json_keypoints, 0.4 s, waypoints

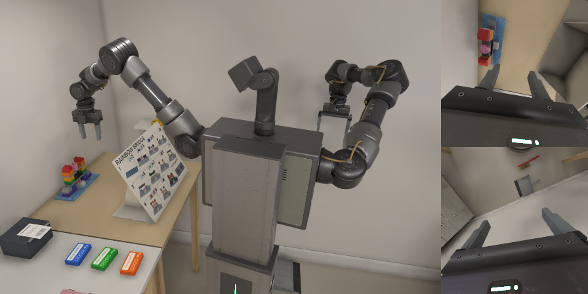R 563 -206 277, 0 0 -100, 0 100 0, 110. L 105 767 266, 0 0 -100, 21 -98 0, 60. Base. Camera -829 -187 833, 84 32 -45, 36 -93 1
{"right": {"points": [562.8, -205.7, 397.4, 562.6, -270.7, 277.4, 562.6, -140.7, 277.4]}, "left": {"points": [104.9, 766.3, 385.8, 113.3, 727.8, 265.7, 96.5, 805.6, 266.0]}, "base": [0.0, 0.0, 0.000]}

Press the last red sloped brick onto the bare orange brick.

{"right": {"points": [562.9, -205.2, 397.3, 562.7, -270.2, 277.3, 562.8, -140.2, 277.3]}, "left": {"points": [104.7, 761.0, 390.0, 113.1, 721.7, 270.1, 96.3, 799.5, 269.9]}}
